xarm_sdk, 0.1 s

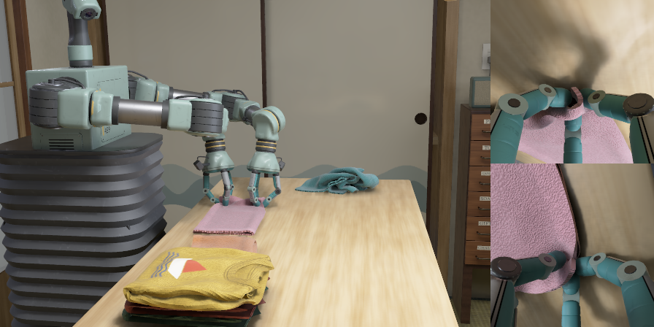R 383 109 834, 15 -20 -97, -58 78 -25, 5, tips 0 -16 144, 6 7 141, -6 2 139. L 491 105 834, -11 -22 -97, 99 3 -12, 7, tips 0 14 143, 11 -3 142, -9 -4 142. Base. Camera 764 -1525 1290, -18 96 -20, 98 18 -3
right.set_servo_cartesian([383.2, 109.2, 834.3, -165.6, 0.2, -143.4])
right.set_gripper_position(29)
right.move_thumb(0.0, -15.8, 144.4)
right.move_index(6.2, 6.6, 140.6)
right.move_middle(-6.2, 2.1, 139.4)
left.set_servo_cartesian([491.0, 105.0, 834.1, -173.0, 12.3, 93.4])
left.set_gripper_position(45)
left.move_thumb(0.0, 14.4, 143.3)
left.move_index(10.6, -3.2, 141.9)
left.move_middle(-8.8, -4.1, 142.3)
base.move(0.0, 0.0, 0.0)

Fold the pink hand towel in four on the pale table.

right.set_servo_cartesian([384.5, 107.0, 833.0, -164.8, 0.1, -143.4])
right.set_gripper_position(0)
right.move_thumb(0.0, 2.6, 134.4)
right.move_index(-8.2, -4.5, 129.2)
right.move_middle(8.8, -4.9, 130.4)
left.set_servo_cartesian([489.1, 102.4, 831.7, -172.5, 12.9, 93.4])
left.set_gripper_position(0)
left.move_thumb(0.0, -1.1, 134.3)
left.move_index(-10.3, 5.6, 128.0)
left.move_middle(11.0, 6.8, 128.3)
base.move(0.0, -0.1, 0.0)
